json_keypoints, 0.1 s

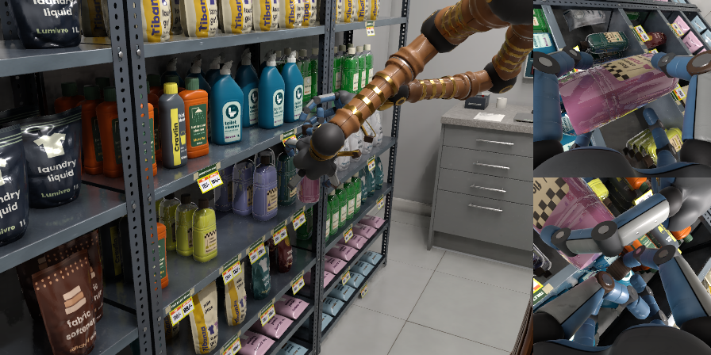R 642 -79 1217, 70 63 -34, 26 23 94, 0, tips 0 34 122, 20 -5 174, 0 32 179, -24 -5 176. L 629 -64 1097, 50 -68 -54, -79 -12 -60, 117, tips 0 68 179, 68 0 179, 0 -68 179, -68 0 179. Camera -7 1271 1581, 48 -81 -33, -86 -51 0
{"right": {"points": [557.5, -154.4, 1258.0, 639.0, -81.7, 1207.4, 644.1, -77.1, 1226.2], "thumb": [0.0, 34.3, 121.9], "index": [20.4, -5.2, 174.2], "middle": [0.0, 32.2, 178.9], "ring": [-24.1, -5.2, 176.1]}, "left": {"points": [568.8, 16.9, 1161.9, 574.7, -72.1, 1056.5, 683.5, -56.2, 1138.1], "thumb": [0.0, 68.4, 178.9], "index": [68.1, 0.0, 178.8], "middle": [0.0, -68.1, 178.7], "ring": [-68.0, 0.0, 178.7]}}

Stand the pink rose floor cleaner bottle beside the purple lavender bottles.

{"right": {"points": [556.7, -155.0, 1260.0, 638.3, -82.3, 1209.4, 643.4, -77.7, 1228.2], "thumb": [0.0, 34.2, 121.9], "index": [5.8, 0.0, 165.4], "middle": [0.0, 32.6, 178.4], "ring": [-7.1, 0.2, 167.1]}, "left": {"points": [574.5, 7.4, 1161.8, 584.5, -80.8, 1058.8, 686.0, -65.9, 1135.4], "thumb": [0.0, 63.4, 178.9], "index": [63.1, 0.0, 178.7], "middle": [0.0, -63.1, 178.7], "ring": [-63.1, 0.0, 178.7]}}
